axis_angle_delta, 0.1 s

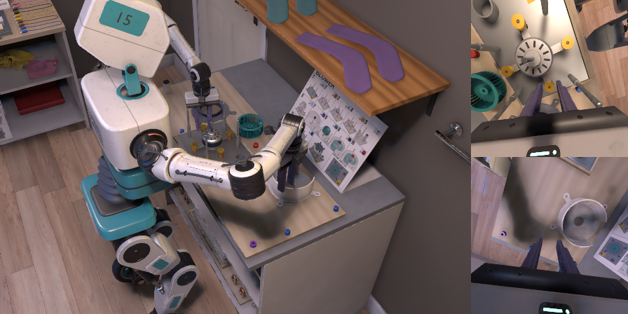R 448 -330 946, 0 0 -100, 96 28 0, 37. L 370 162 863, 0 0 -100, -96 27 0, 36. Base. Camera -227 -1247 2142, 34 64 -69, 89 -46 0

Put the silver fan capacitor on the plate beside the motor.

right position: 0.0 0.0 0.0
left position: 0.0 0.0 0.0; rotation: -0.04 0.02 1.00 0.1; gripper: 0.0
base: 0.0 0.0 0.0
